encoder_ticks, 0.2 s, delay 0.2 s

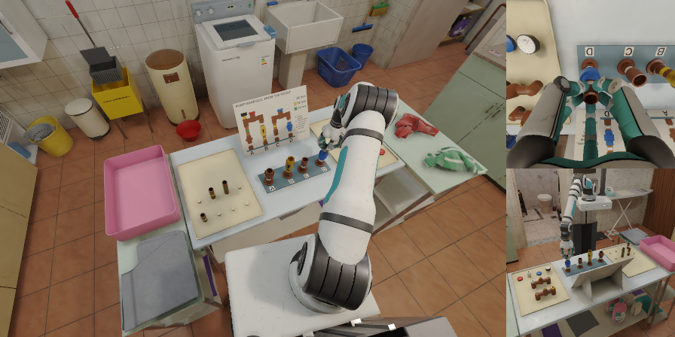R joints 30 61 70 1 49 -78, 629 -330 154, 0 1 -100, 69 73 1, 21, tips 0 -18 146, 18 -6 148, 12 15 147, -11 15 147, -17 -6 146. Torso joints 863. Base. Camera 14 170 978, 56 -12 -82, -20 -98 0
2394,2745,2847,2056,2601,1165,21,0,-18,146,18,-6,148,12,15,147,-11,15,147,-17,-6,146,863,0,0,2048

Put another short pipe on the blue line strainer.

2393,2740,2849,2056,2605,1166,27,0,-22,145,21,-7,146,13,18,146,-12,18,146,-21,-7,145,863,0,0,2048
